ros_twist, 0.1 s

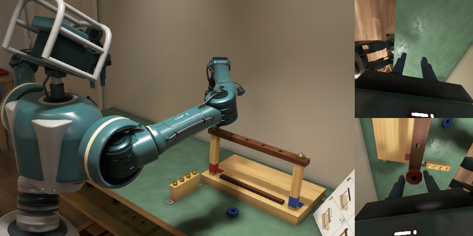R 571 -146 255, 0 0 -100, -93 -37 0, 49. L 400 331 334, -1 1 -100, 100 -2 -1, 39. Base. Camera -477 -886 764, 70 62 -36, 67 -74 2

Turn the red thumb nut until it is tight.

right_twist: {linear: {x: 0.000, y: 0.004, z: 0.000}, angular: {x: 0.01, y: 0.00, z: 2.19}}
right_gripper: {position: 0.049}
left_twist: {linear: {x: 0.000, y: 0.000, z: 0.000}, angular: {x: 0.00, y: 0.00, z: 0.00}}
left_gripper: {position: 0.039}
cmd_vel: {linear: {x: 0.000, y: 0.000}, angular: {z: 0.00}}
